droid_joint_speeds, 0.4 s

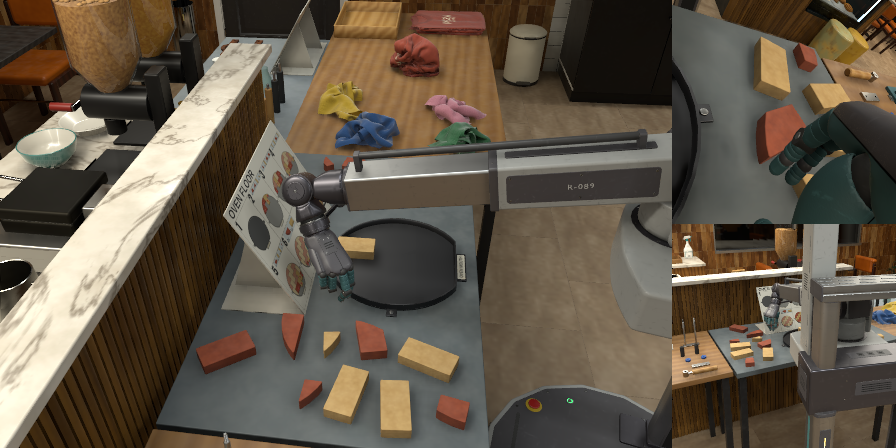R joints -10 80 257 27 -106 -133, 667 183 874, 1 0 -100, -81 58 -1, 37, tips 15 19 122, 24 70 123, 6 72 123, -9 31 78, -18 32 70. Torso joints 700. Base. Camera 311 1068 1745, 30 -75 -59, -93 -36 -2

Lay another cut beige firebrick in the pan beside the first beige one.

[-0.37, -0.01, 0.072, -0.16, -0.15, -0.34, 0.76, 0.002, 0.018, -0.004, 0.001, -0.001, 0.000, 0.000, -0.004, -0.003, 0.000, -0.002, 0.000, 0.001, 0.001, 0.000, 0.000, 0.000, 0.000, 0.000]
